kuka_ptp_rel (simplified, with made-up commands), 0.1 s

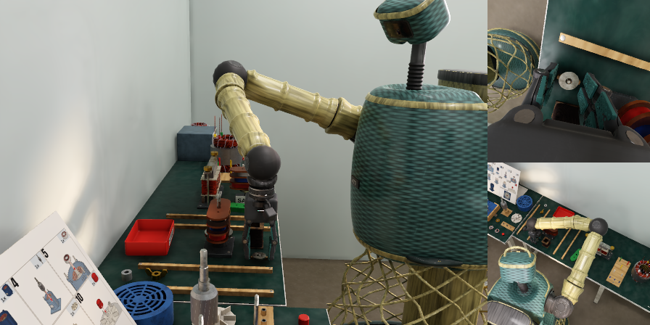R joints 111 8 72 114 103 68 19, 518 190 30, 1 0 -100, 99 -15 1, 48. Torso joints 471. Base. Camera 676 1158 534, -11 -96 -27, -99 11 2

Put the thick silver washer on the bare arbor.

PTP_REL {A1 0.14, A2 -0.09, A3 -0.12, A4 0.03, A5 0.06, A6 -0.15, A7 0.05}
